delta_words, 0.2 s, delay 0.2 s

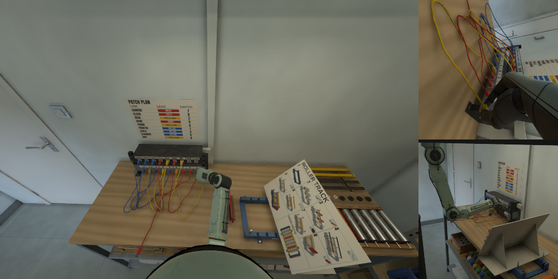R -19 806 559, 17 74 65, -97 0 25, 1, tips 20 42 148, 22 71 151, 8 54 75, -14 51 67. Base. Head 0 41. Camera 901, 0 66 75, 100 0 0

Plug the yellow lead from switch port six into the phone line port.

R left 67 up 63 ccw 5 close 1t505529489i504470487m500500500r500501499
